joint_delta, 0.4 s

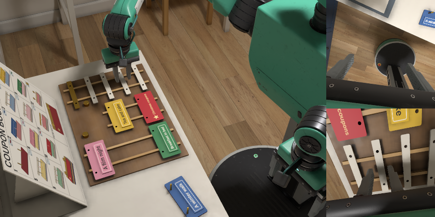R joints 118 79 -122 122 -88 84 -36, 449 -412 39, -1 0 -100, 98 -21 -1, 30. L joints 110 63 -79 127 -64 107 -111, 401 278 233, 0 0 -100, 0 -100 0, 110. Torso joints 553. Base. Camera 905 539 1059, -36 -56 -75, -84 54 0

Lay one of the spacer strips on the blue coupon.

R484499495498487484500500 B500500500
